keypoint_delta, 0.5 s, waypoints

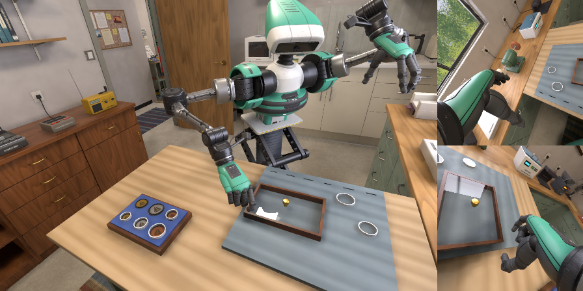R 33 494 502, 2 100 1, 48 0 -88, 39, tips 15 10 114, 15 84 115, 6 44 74, -10 40 66, -21 39 60. L 478 201 655, 0 100 0, -40 0 92, 96, tips 15 12 123, 21 -106 124, 4 -106 125, -13 -107 122, -28 -104 102. Base. Camera 564, -4 49 87, 100 8 0

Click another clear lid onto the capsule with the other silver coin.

R699506521495501503499501496t500500500i500500500m500500500r500500500l501500500 L500500500 B500500500
